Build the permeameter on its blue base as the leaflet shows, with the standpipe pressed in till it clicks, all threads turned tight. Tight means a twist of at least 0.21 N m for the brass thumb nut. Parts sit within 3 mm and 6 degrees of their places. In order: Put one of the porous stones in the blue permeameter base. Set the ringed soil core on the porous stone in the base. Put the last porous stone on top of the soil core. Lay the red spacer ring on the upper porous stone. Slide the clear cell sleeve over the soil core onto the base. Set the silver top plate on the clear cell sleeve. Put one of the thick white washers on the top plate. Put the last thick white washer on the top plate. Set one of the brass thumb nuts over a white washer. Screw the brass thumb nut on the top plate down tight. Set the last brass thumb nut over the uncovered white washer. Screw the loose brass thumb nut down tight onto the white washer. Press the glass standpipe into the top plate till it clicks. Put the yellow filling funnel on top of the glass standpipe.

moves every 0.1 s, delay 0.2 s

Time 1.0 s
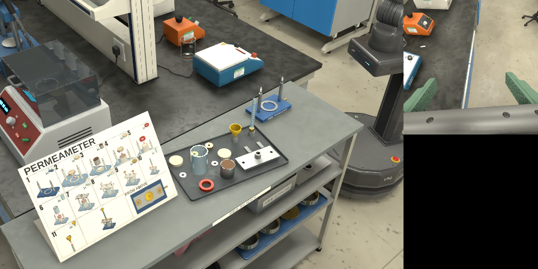C540 R644700743442561554566496575110e738626767

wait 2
R500502499498501500500
R501504497495503501500
R501506495492505502500
R502509493490507502500
R503512492487509502500
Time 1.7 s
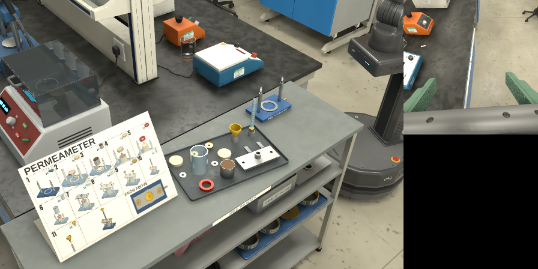C540 R644702741443564552569502573110e738626766

R504514490483511502500
R505516487481514503500
R507517484479517503500
R508518481477519502500
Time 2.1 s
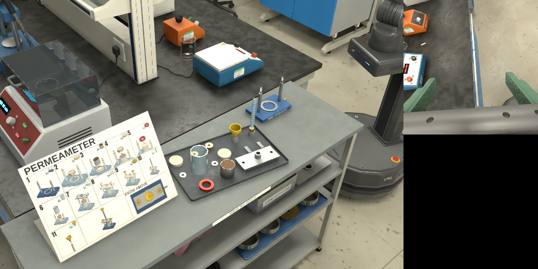C540 R646708737448573545579521558110e737625766

R509519479475522501500
R510520476474525501500
R512519473473528500500
R513518470472530499500
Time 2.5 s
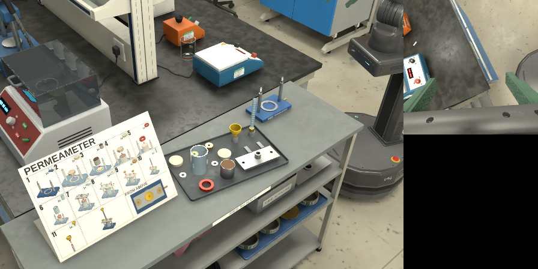C540 R650716728458585531591538518110e735625764

R514516468472533497500
R515515466472535495500
R516513463473537493500
R517511462474539491500
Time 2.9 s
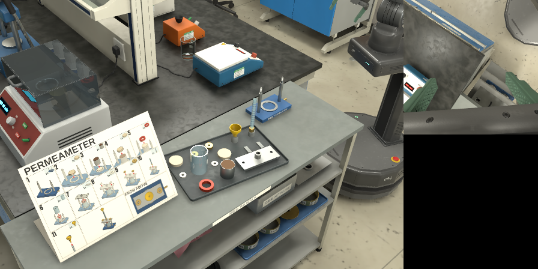C540 R656723714472595510586530459110e733625762

R517508460474540489500
R517505459475541487500
R516502459477541485500
R516499459479541483500
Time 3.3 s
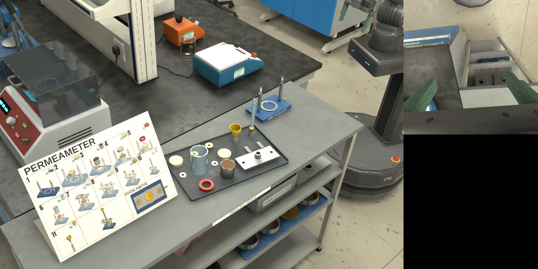C540 R663727697486598486548494412110e731624760

R515497460480540480500
R514495461481539479500
R513493462483537478500
R513491465484535477500
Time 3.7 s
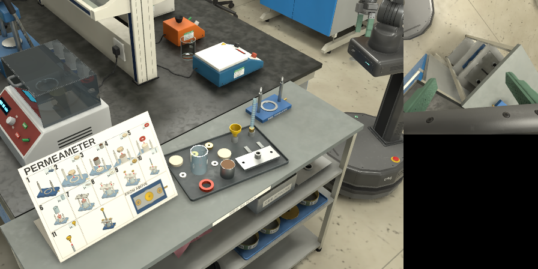C540 R670726680497592462485462409110e729624757

R510489467485533476500
R509488469487531476500
R508489472489528477500
R507489475490525478500
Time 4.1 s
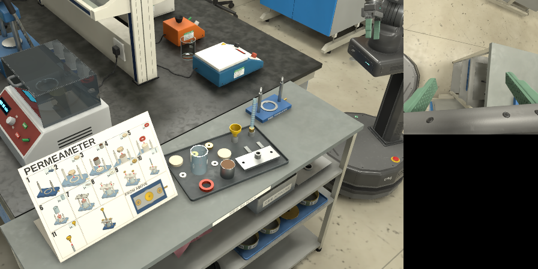C540 R674722665503582443431461439110e727624755

R505489477491523479500
R505490480492520481500
R504491484493517483500
R503492487494514486500
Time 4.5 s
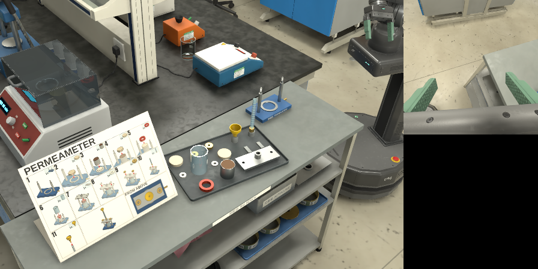C540 R677717655505572431406481473110e726623754

R501493489496511488500
R501494492497508491500
R501496495498505494500
R501498498499502497500
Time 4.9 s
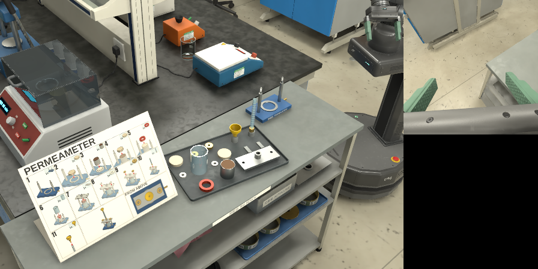C540 R678714650505567426400497490110e726623753

hold
hold
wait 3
B499502498
B499506496
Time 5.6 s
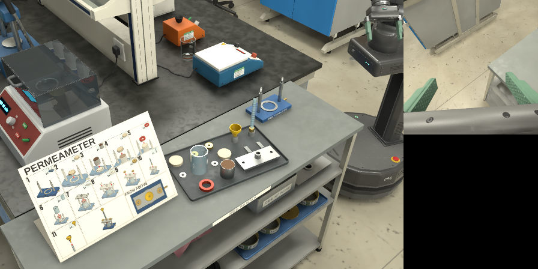C540 R678714649506566425400500492110e726623753

B498510493
B497513491
B496516488
B495520486
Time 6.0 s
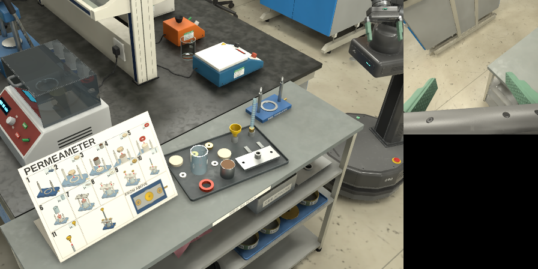C540 R678714647504566425400500494110e727623750

B495523483
B494526481
B493529479
B493533476
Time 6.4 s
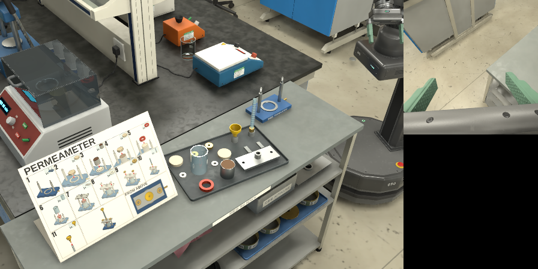C540 R678714642501566425400500499110e732623742

B492536474
B492539472
B491541470
B490544467
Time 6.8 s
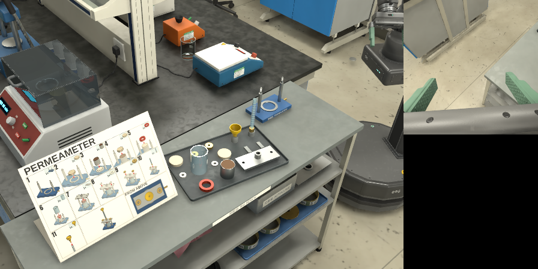C540 R677714633495566425400500507110e739623729

B490547466
B490551464
B489553462
B488555460
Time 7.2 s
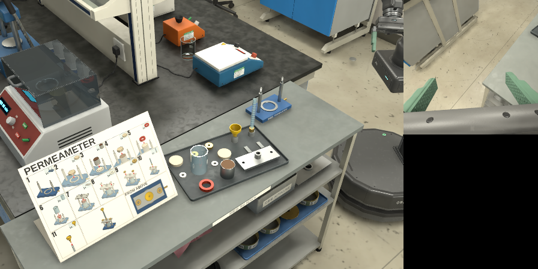C540 R675714622487566426401500517110e746623710

B488557458
B488560457
B488562455
B487564454
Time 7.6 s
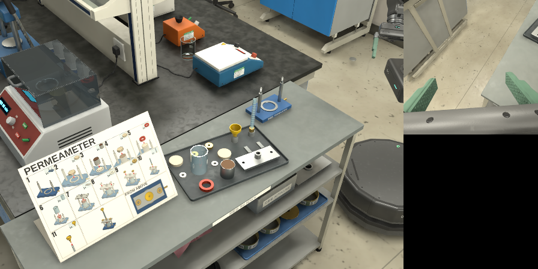C540 R671714608478566428404500529110e752623687

B487565453
B486567452
B486569450
B486571449
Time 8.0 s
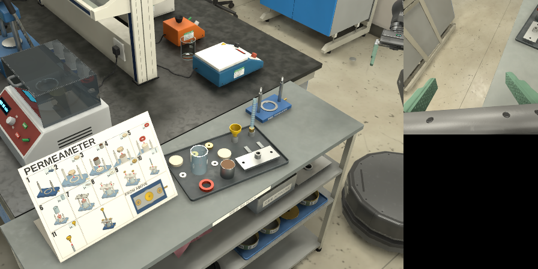C540 R664714593468566432409500542110e756623660

B487572448
B486572447
B486573447
B485574446
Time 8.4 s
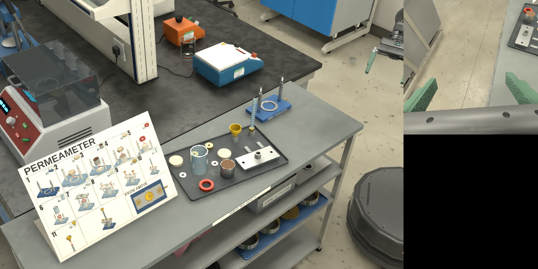C540 R654714579458566438417500556110e755623631

B485575446
B485576445
B486576445
B486576445
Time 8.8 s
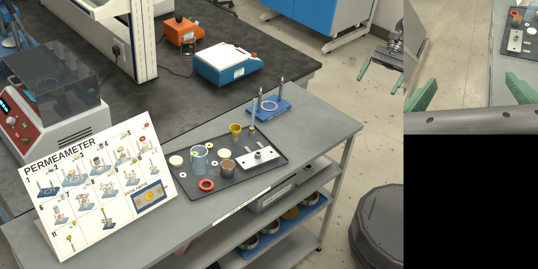C540 R641714565448566445427500568110e750623600

B485576446
B485576446
B486575445
B486575445
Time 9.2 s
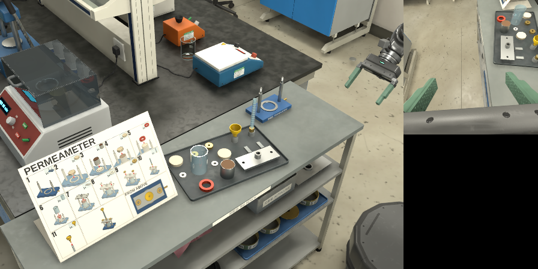C540 R626714553440566454439500579110e739623570

B485574446
B485574447
B486573448
B486571449
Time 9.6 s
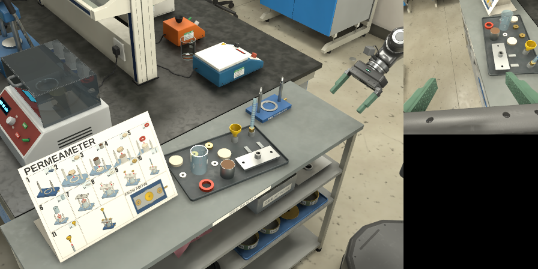C540 R610714545434566465453500588110e724623543

B486570449
B487569450
B487567451
B487565453
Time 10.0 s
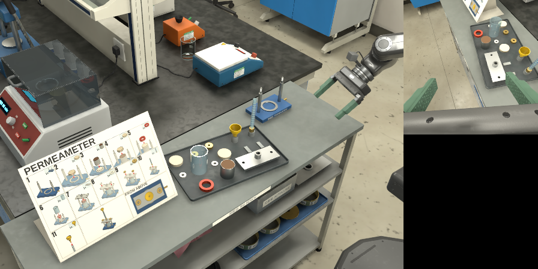C540 R594714539429566475467500594110e706623520

B487563454
B487562456
B488560457
B488557458
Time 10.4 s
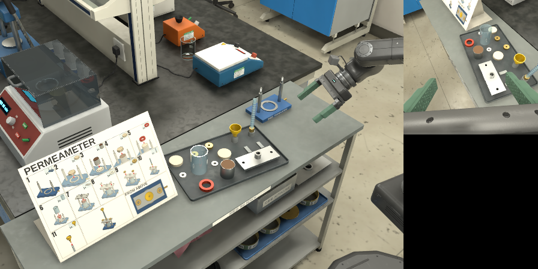C540 R578714536426566485480500598110e687623501

B489555460
B489552462
B490550464
B490547466
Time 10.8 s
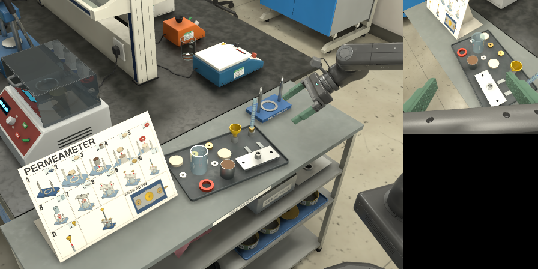C540 R564714535425566494493500600110e668623488

B490544468
B491541470
B492539472
B492536474
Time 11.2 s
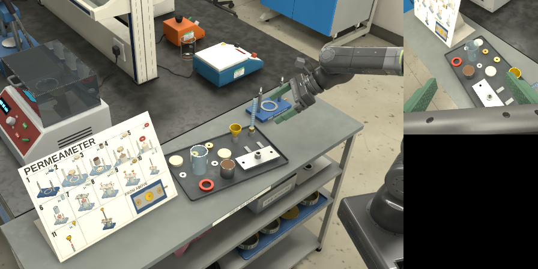C540 R553714536425566502502500600110e652623478

B492532476
B493529479
B494526481
B495523484
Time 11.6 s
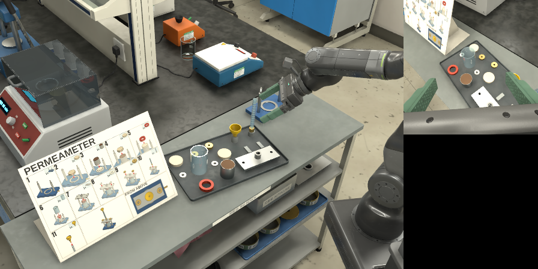C540 R545714537425566507510500600110e639623472

B496519486
B497516488
B497512491
B498509494
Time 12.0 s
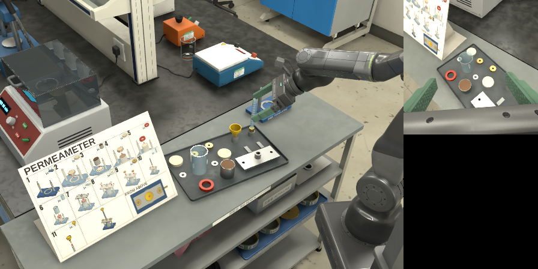C540 R540714538426566511514500599110e631623469

B499505496
B499502498
hold
hold
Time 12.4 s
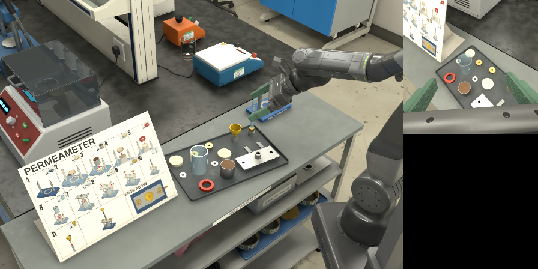C540 R538714538426566512515500599110e629623468

hold
hold
R498510503500500500460
R496521507500499499500
R493534512500498498500
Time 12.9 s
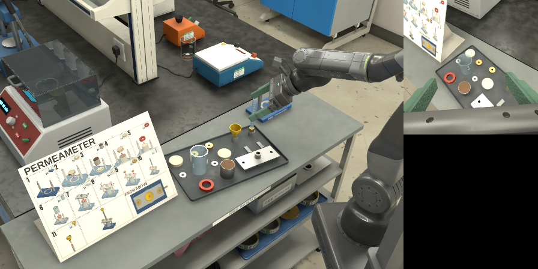C540 R539714538426566512515500599110e628623470

R491542515500498498500
R490547517499498498500
R490549517499498498500
R490549517500498498500
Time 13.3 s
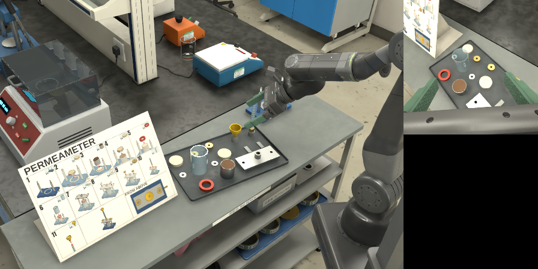C540 R535730544427568510513500599085e614625485

R490548516500498498500
R490547515500498498500
R491545515500498498500
R494536512500498498500
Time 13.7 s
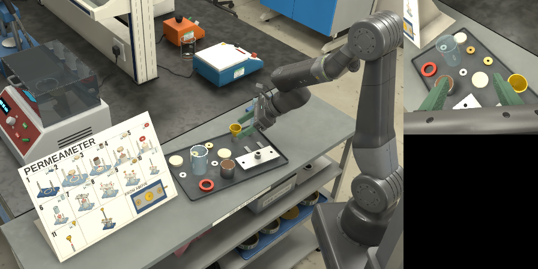C540 R530751551429570507509500600070e598632505

R496524508
R498511503
R500502500500500500500
hold
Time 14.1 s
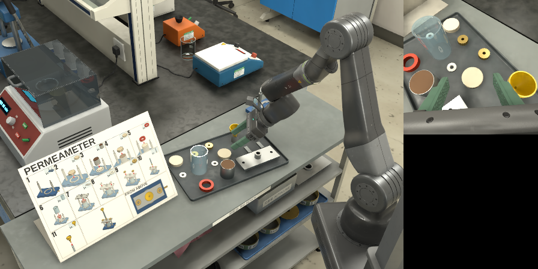C540 R527765556431572505507500600070e591639516

hold
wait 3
R502498499
hold
hold
